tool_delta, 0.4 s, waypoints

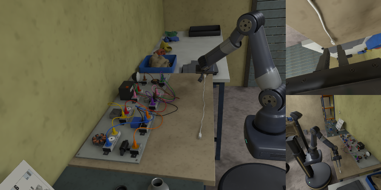R 345 636 1436, 18 64 74, -97 -1 24, 21. Base. Camera 684, -5 46 88, 99 11 0

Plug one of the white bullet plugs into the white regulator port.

R490500541503501501500 B500500500
